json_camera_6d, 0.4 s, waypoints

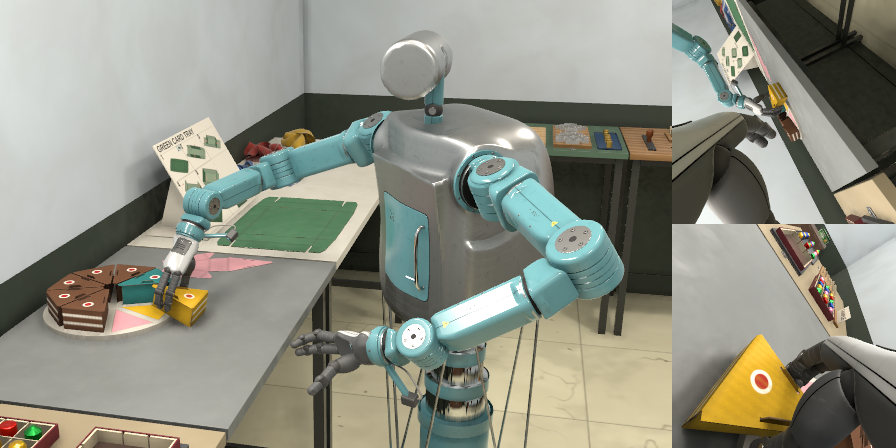R -361 165 1895, -22 91 34, -29 27 -92, 63, tips 15 8 124, 21 86 126, 4 86 125. L -57 246 1433, -92 39 -7, 20 31 -93, 96, tips 15 27 114, 21 -121 115, 4 -121 116. Base. Camera 1598, 0 -95 -31
{"right": {"position": [-0.361, 0.165, 1.895], "rotation": [0.931, 0.302, -0.204, -0.290, 0.274, -0.917], "gripper": 0.063, "thumb": [0.015, 0.008, 0.124], "index": [0.021, 0.086, 0.126], "middle": [0.004, 0.086, 0.125]}, "left": {"position": [-0.057, 0.246, 1.433], "rotation": [0.341, 0.869, 0.358, 0.195, 0.307, -0.931], "gripper": 0.096, "thumb": [0.015, 0.027, 0.114], "index": [0.021, -0.121, 0.115], "middle": [0.004, -0.121, 0.116]}, "base": [0.000, 0.000, 0.000]}

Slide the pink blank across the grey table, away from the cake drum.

{"right": {"position": [-0.356, 0.145, 1.887], "rotation": [0.932, 0.300, -0.204, -0.289, 0.276, -0.917], "gripper": 0.063, "thumb": [0.015, 0.007, 0.124], "index": [0.021, 0.086, 0.126], "middle": [0.004, 0.086, 0.125]}, "left": {"position": [-0.057, 0.246, 1.434], "rotation": [0.342, 0.869, 0.358, 0.190, 0.309, -0.932], "gripper": 0.096, "thumb": [0.015, 0.027, 0.114], "index": [0.021, -0.121, 0.116], "middle": [0.004, -0.121, 0.116]}, "base": [0.000, 0.000, 0.000]}
